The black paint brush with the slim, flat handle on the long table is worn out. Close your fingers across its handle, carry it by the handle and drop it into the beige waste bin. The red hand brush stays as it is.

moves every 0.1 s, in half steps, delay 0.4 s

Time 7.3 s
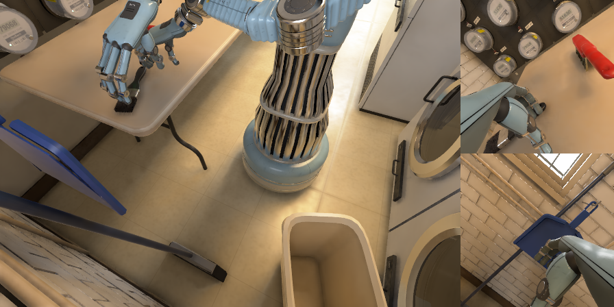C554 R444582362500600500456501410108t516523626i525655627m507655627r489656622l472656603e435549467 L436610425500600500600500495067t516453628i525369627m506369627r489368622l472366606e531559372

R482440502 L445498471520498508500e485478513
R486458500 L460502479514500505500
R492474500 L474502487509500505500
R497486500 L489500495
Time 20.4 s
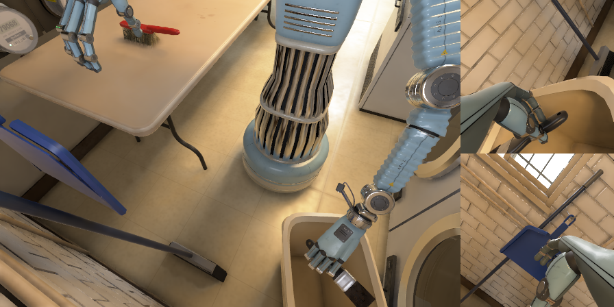C554 R437562362500600500456500410108t516523626i525655627m507655627r489656622l472656603e434537467 L561695292515599497578490562020t516428628i525392628m506391628r489392623l472393606e610590356

Lt500516498m500487499r500485499
Lt500508497l500495499
Lt500504499
hold
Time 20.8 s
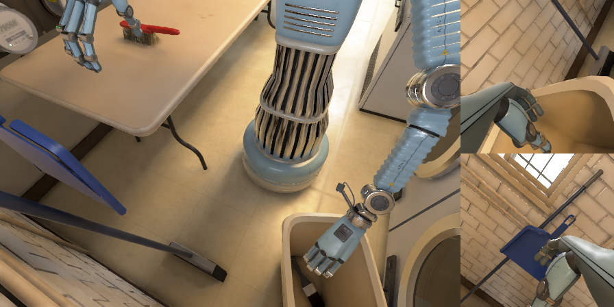C554 R437562362500600500456500410108t516523626i525655627m507655627r489656622l472656603e434537467 L561695292515599497578490562061t516448630i525369628m506372629r489373624l472367607e610590356

hold
hold
L500498500
L500484500
L500466500
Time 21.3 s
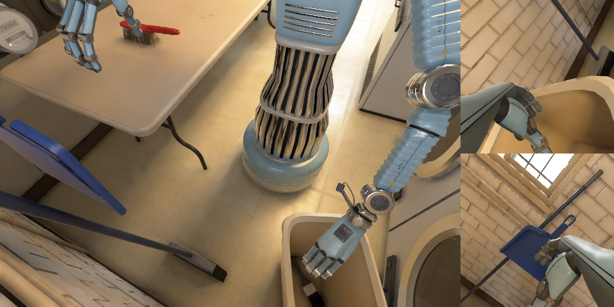C554 R437562362500600500456500410108t516523626i525655627m507655627r489656622l472656603e434537467 L561695292515599497578490562081t516460627i525362627m506363628r489361623l472359606e610590356

L501444499
L500426500
L501418501
L501424501
L501442501
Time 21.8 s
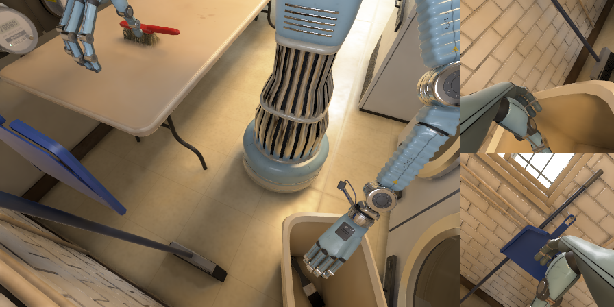C554 R437562362500600500456500410108t516523626i525655627m507655627r489656622l472656603e434537467 L561690292515599497578490562081t516460627i525362627m506363628r489361623l472359606e614587355

L501462501
L500482500e501476487
Le495486490
hold
